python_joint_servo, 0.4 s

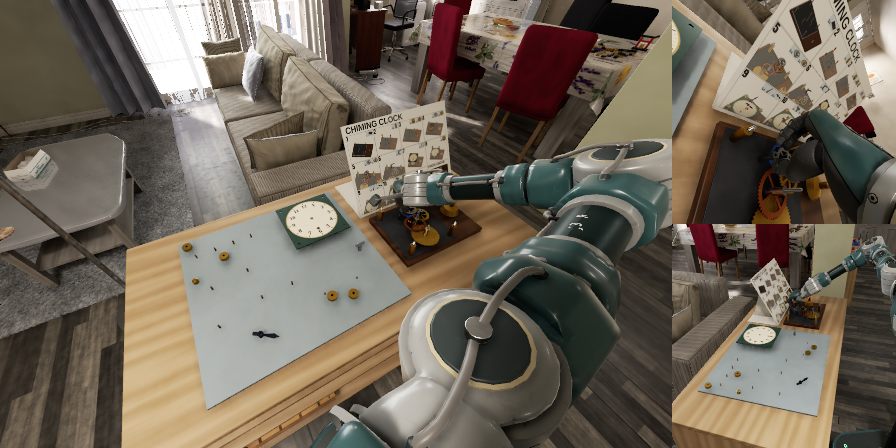R joints 74 104 -107 101 27 -43 78, 341 -649 82, -5 -26 -96, 72 -68 14, 19, tips 15 29 125, 24 64 125, 6 64 125, -10 40 66, -21 39 59. Torso joints 654. Base. Head -49 47. Camera 104 -66 644, 45 -51 -74, -75 -66 0
arm.servo_j([1.285, 1.811, -1.867, 1.760, 0.474, -0.759, 1.358])
arm.gripper.move(0.019)
arm.move_thumb(0.015, 0.029, 0.125)
arm.move_index(0.024, 0.064, 0.125)
arm.move_middle(0.006, 0.064, 0.125)
arm.move_ring(-0.010, 0.040, 0.066)
arm.move_little(-0.021, 0.039, 0.059)
torso.move(0.654)
base.move(0.000, 0.000, 0.000)
head.move(-0.849, 0.822)

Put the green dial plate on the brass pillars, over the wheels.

arm.servo_j([1.296, 1.852, -1.752, 1.820, 0.635, -0.828, 1.020])
arm.gripper.move(0.032)
arm.move_thumb(0.015, 0.024, 0.125)
arm.move_index(0.024, 0.071, 0.125)
arm.move_middle(0.006, 0.070, 0.125)
arm.move_ring(-0.010, 0.040, 0.065)
head.move(-0.847, 0.822)
